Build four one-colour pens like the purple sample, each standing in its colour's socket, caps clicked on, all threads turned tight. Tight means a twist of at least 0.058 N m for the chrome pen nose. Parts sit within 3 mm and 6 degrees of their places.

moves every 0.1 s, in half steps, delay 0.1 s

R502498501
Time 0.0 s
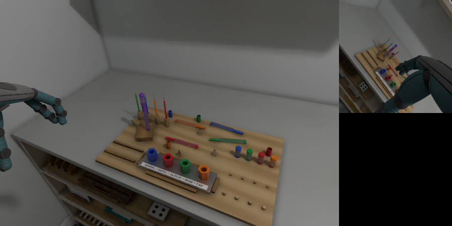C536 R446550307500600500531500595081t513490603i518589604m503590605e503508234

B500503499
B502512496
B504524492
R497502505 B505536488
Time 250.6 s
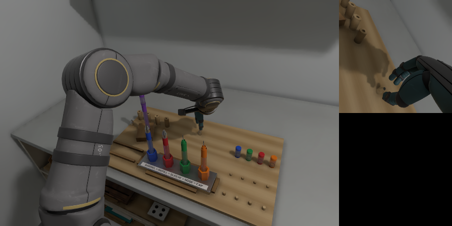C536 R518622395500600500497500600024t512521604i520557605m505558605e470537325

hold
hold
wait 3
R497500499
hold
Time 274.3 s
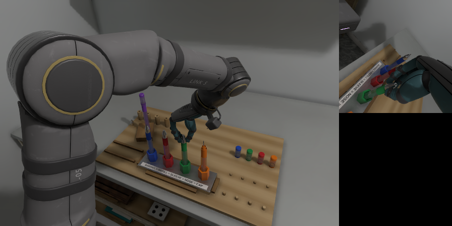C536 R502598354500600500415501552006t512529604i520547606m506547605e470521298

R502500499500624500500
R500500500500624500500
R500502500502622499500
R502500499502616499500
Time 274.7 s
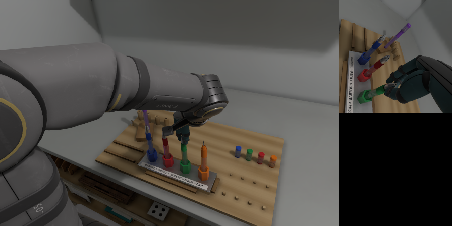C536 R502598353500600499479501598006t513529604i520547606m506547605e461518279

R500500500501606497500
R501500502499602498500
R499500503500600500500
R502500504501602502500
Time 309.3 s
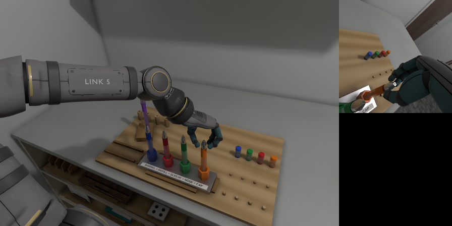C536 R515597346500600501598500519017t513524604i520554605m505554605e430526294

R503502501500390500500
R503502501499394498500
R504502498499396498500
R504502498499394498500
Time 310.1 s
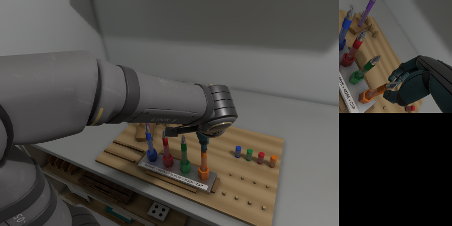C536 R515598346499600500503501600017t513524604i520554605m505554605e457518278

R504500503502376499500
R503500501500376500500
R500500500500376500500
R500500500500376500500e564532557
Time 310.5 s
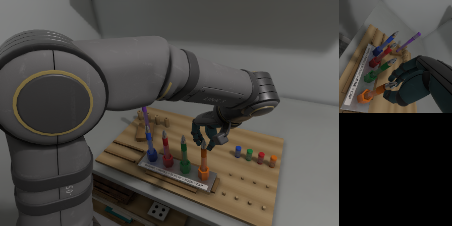C536 R515597346500600500423500564017t513524604i520554605m505554605e475522295

R498500501500378500500
R500500500500378500500
R498500501500378500500
R498500501500382500500
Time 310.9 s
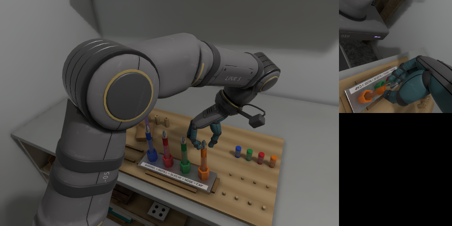C536 R515597346500600500401500489017t513524604i520554605m505554605e484528304

R500500500500390500500
R500500500500404500500
R501500502500438500500e503506505
R501500502500472500500
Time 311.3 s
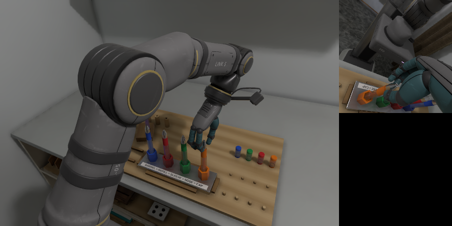C536 R515598346499600500423500436017t513524604i520554605m505554605e484530308

hold
R500498500
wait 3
R498500501t500504500i500495500m500495500
R496500502499500498500
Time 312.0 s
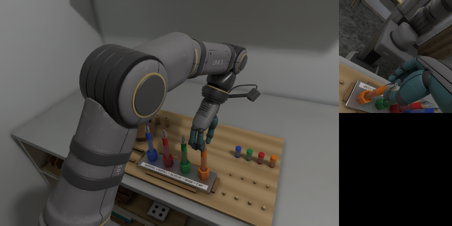C536 R515597347500600500428500431017t513524604i520554605m505554605e485531308

Ri500495500
Rt500504500i500495500m500495500
Rt500502500i500494500m500495500
Rt500499500i500499500
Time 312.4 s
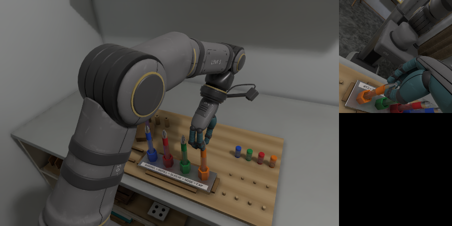C536 R514597347500600500428500431008t513528604i520549606m505548605e484531308

Rt500501500i500498499m500500499
R503500501500508500500t501507498i499497498m500499499
R503500501500542500500t501512497i499495498m500498498
R502500499500582500500t501513496i499494498m500496498
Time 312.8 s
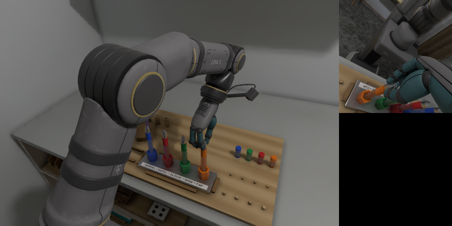C536 R514597347500600500427500432008t513527605i520548605m505547605e484531308

R502500499501608502500t501511497
R502500499501618502500t502510497
R502500499500618500500
R502500499500618500500
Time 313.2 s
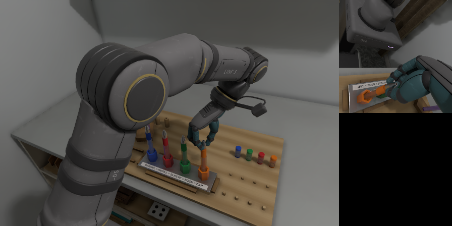C536 R515598347500600500401500487005t512529604i521547605m505547605e485529304

R502500499500618500500
R502500499500618500500
R500498500500616500500
R500500500502616499500
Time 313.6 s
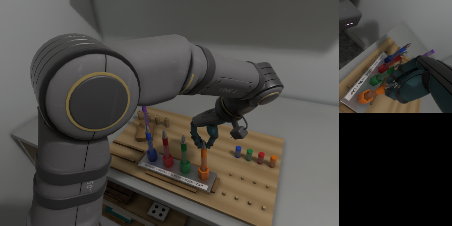C536 R515598347500600499420501560005t512529604i521547605m505547605e477522294

R502500499502618499500
R501500497500618500500
R499500498500618500500
R500500500500616500500
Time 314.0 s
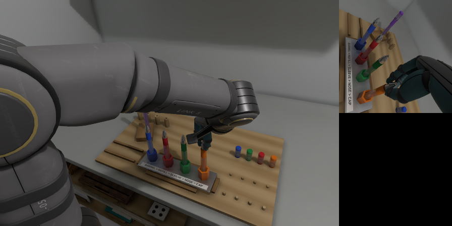C536 R515598346500600499494501600005t512529604i521547605m505547605e458518280

R500500500502612499500t503510497i498493498
R501500502502606499500
R501498502502602499500
R502498504500602500500e415518558
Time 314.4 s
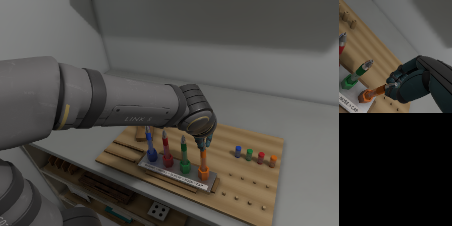C536 R514598346500600500555500584005t512529604i521547606m505547605e448519277

R502498504500606500500
R500500504500612500500
R499502503500616500500e424558616
R500504500500618500500
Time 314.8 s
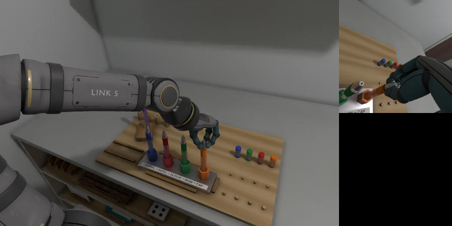C536 R515597346500600500595500531005t512529604i521547606m505547605e433524290

R501504502501620502500
R501504502501620502500
R501502502500618500500
R501502502500618500500t504511496i498493497
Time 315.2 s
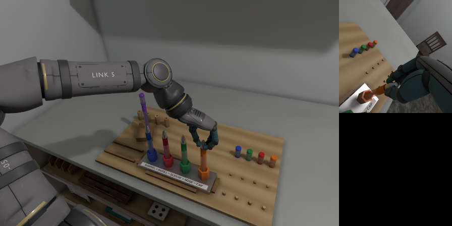C536 R514598347500600500589500455005t512529604i521547606m505547605e426536313

R500502500500598500500
R502502499501558502500
hold
hold
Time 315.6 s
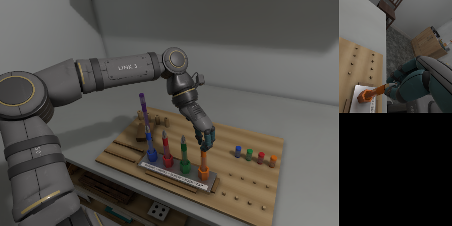C536 R514598347500600500546500411005t514530604i521548606m505547605e433546328

R502500499500500500500
hold
Rt501506498i499496498m500498499
Rt500501500i500499500m500499500
Rt500499500i500501500m500501500
Rt500499500i500502500m500502500
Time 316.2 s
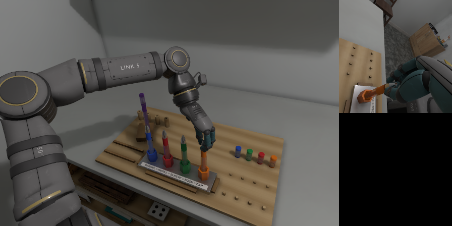C536 R514598347500600500545500411008t514528604i521549606m505547605e433546328

Rt500498500i500502500m500503500
Rt500498500i500503500m500503500
Rt500496500i500504500m500504500
Rt500498500i500505500m500504500
Ri499503500m500504500
hold
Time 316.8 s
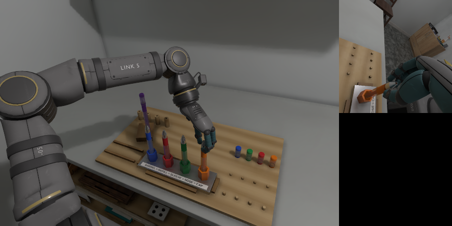C536 R514598347500600500545500411017t513525604i521555606m505553605e433546328

R500498500500480500500
R502498499500440500500t499499500
R502498499500404500500
R501498497500388500500
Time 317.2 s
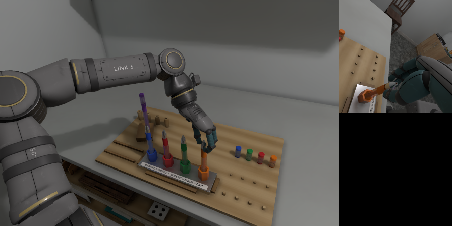C536 R514598347500600500564500423018t513524604i520555606m505554605e431544325

R501500497500384500500
R502500499500384500500
R503500501500382500500
R503498501500382500500
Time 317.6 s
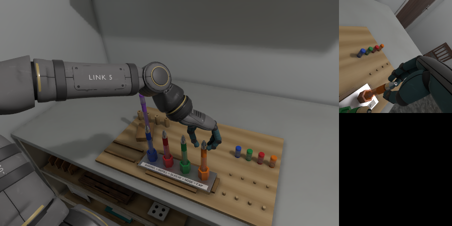C536 R514598346500600500599500488018t513524604i520555606m505555605e426532305

R503500501499384498500
R503502501499388498500
R503502501499392498500
R504502500500396500500
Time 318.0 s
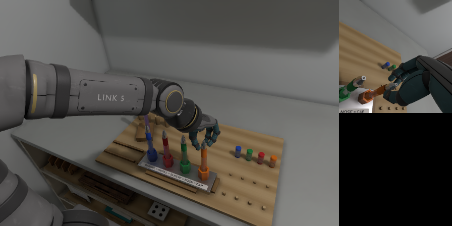C536 R514598347500600500575500566018t513524604i520555606m505555605e443520279

R504502500500398500500
R504500500500392500500
R504498500501386497500
R505498502502382499500
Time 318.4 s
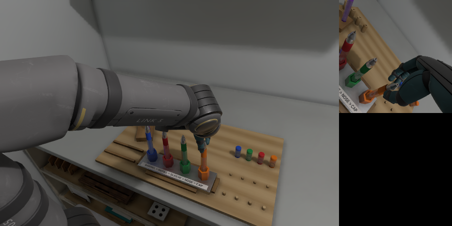C536 R514598346499600499525501597018t513524604i520555606m505555605e454519276

R504498503502382499500
R503500501502382499500
R501500502500382500500
R500500500500382500500e572526564
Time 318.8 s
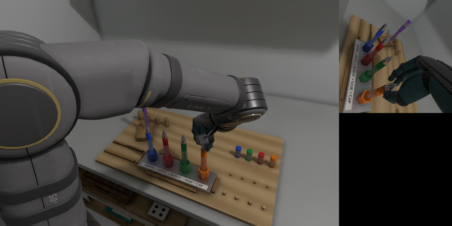C536 R515598347501600500442500582018t513524604i520555606m505555605e470520291

R500500500500382500500
R500500500501384502500
R500500500498384501500
R499500503498382501500
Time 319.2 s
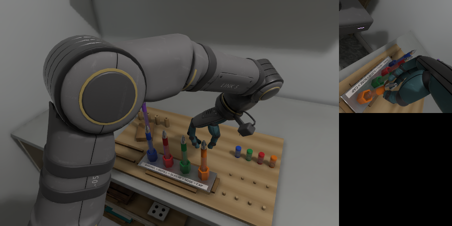C536 R515598347500600500402500519018t513524604i520555606m505555605e481526301

R498500501500382500500
R500500500500384500500
R500500500500388500500
R501500502500422500500
